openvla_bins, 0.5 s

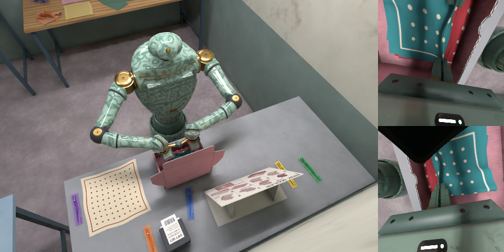R -94 173 1316, 33 40 86, 38 78 -50, 2. L 13 137 1343, -4 55 83, -37 -78 50, 3. Base. Camera 2039, 1 -55 -84

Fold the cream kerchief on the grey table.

127 121 116 128 128 128 57 130 121 117 128 128 128 55 128 128 128
